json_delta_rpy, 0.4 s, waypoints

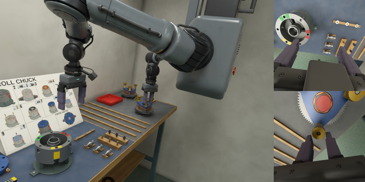R 357 -277 968, 0 0 -100, -62 -78 0, 31. L 447 294 1074, 0 0 -100, 0 -100 0, 94. Base. Camera -107 831 1376, 43 -86 -28, -87 -48 14

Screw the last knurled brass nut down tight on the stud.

{"right": {"position": {"x": 32.5, "y": -23.0, "z": -0.1}, "rotation": {"roll": -0.3, "pitch": 0.1, "yaw": 10.6}}, "left": {"position": {"x": -0.2, "y": -0.2, "z": 0.5}}, "base": {"forward": -0.1, "left": 0.1, "turn_left": 0.0}}
